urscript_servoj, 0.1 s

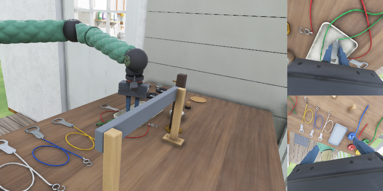R joints 150 64 -125 115 -60 99 -134, 592 -389 352, 0 0 -100, 0 -100 0, 110. L joints 98 18 -103 77 99 -82 -52, 895 -18 31, 0 0 -100, -95 32 0, 20. Torso joints 558. Camera 827 -702 348, 15 93 -33, 99 -12 9
servoj([2.6148, 1.1171, -2.1769, 2.0081, -1.0506, 1.7277, -2.3438]) # right
rq_move(0) # right
servoj([1.7037, 0.3208, -1.7944, 1.3436, 1.7338, -1.4240, -0.9018]) # left
rq_move(208) # left
set_torso([0.558])

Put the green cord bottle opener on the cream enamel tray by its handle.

servoj([2.6162, 1.1165, -2.1759, 2.0066, -1.0489, 1.7299, -2.3441]) # right
servoj([1.6963, 0.3197, -1.8050, 1.3461, 1.7295, -1.4092, -0.8988]) # left
rq_move(255) # left
set_torso([0.556])
